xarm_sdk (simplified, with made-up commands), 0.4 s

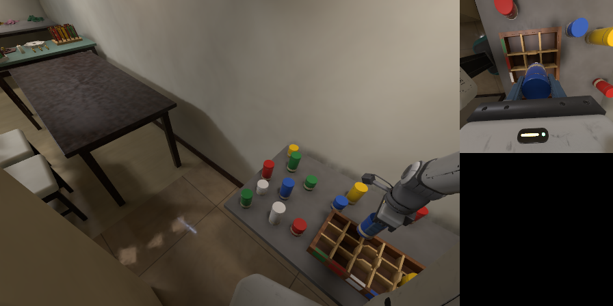R 426 -97 196, 0 1 -100, 95 -31 0, 48. Base. Camera -3 185 773, 64 30 -71, 42 -91 0
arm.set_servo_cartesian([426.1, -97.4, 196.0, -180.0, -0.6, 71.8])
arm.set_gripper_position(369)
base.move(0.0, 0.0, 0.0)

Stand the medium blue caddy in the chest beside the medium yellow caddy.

arm.set_servo_cartesian([386.0, -185.4, 178.3, -180.0, -0.2, 71.9])
arm.set_gripper_position(308)
